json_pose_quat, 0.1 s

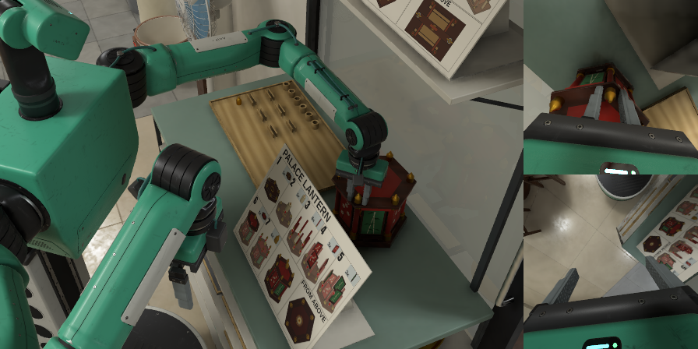R 455 -208 1308, 0 0 -100, 0 100 0, 110. L 631 301 1014, 1 0 -100, -99 12 -1, 26. Base. Camera 733 -708 2064, -23 68 -70, 95 31 -2
{"right": {"position": [0.455, -0.208, 1.308], "rotation": [0.001, 0.000, -1.000, 0.000], "gripper": 0.110}, "left": {"position": [0.631, 0.301, 1.014], "rotation": [0.002, -0.664, 0.748, -0.004], "gripper": 0.026}, "base": [0.000, 0.000, 0.000]}

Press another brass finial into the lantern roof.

{"right": {"position": [0.456, -0.208, 1.308], "rotation": [0.000, 0.000, -1.000, 0.000]}, "left": {"gripper": 0.027}}
